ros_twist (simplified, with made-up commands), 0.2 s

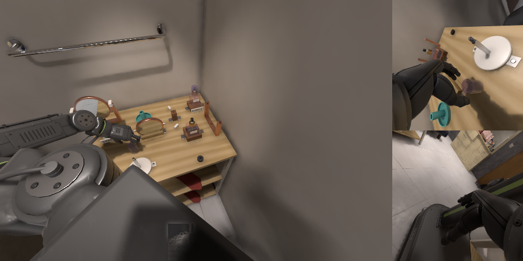R -7 -240 553, -3 13 -99, -93 35 7, 81, tips 13 -10 103, 18 89 104, 3 90 105, -11 90 102, -24 88 86. L 224 487 842, 14 25 -96, -65 76 10, 52, tips 12 -7 105, 20 -72 105, 5 -71 106, -8 -34 55, -18 -33 50. Base. Head 35 51. Camera 111 44 1361, 51 36 -78, 57 -82 0

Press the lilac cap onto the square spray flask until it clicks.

right_twist: {linear: {x: 0.000, y: 0.000, z: 0.000}, angular: {x: 0.00, y: 0.00, z: 0.00}}
right_gripper: {position: 0.081}
right_thumb: {thumb_x: 0.000, thumb_y: 0.000, thumb_z: 0.000}
right_index: {index_x: 0.000, index_y: 0.000, index_z: 0.000}
right_middle: {middle_x: 0.000, middle_y: 0.000, middle_z: 0.000}
right_ring: {ring_x: 0.000, ring_y: 0.000, ring_z: 0.000}
right_little: {little_x: 0.000, little_y: 0.000, little_z: 0.000}
left_twist: {linear: {x: -0.001, y: 0.003, z: -0.090}, angular: {x: 0.00, y: 0.00, z: 0.00}}
left_gripper: {position: 0.050}
left_thumb: {thumb_x: 0.000, thumb_y: 0.000, thumb_z: 0.000}
left_index: {index_x: 0.001, index_y: 0.016, index_z: 0.000}
left_middle: {middle_x: 0.005, middle_y: 0.015, middle_z: 0.000}
left_ring: {ring_x: 0.000, ring_y: 0.000, ring_z: 0.000}
left_little: {little_x: 0.000, little_y: 0.000, little_z: 0.000}
cmd_vel: {linear: {x: 0.000, y: 0.000}, angular: {z: 0.00}}
head: {pan: 0.00, tilt: 0.00}
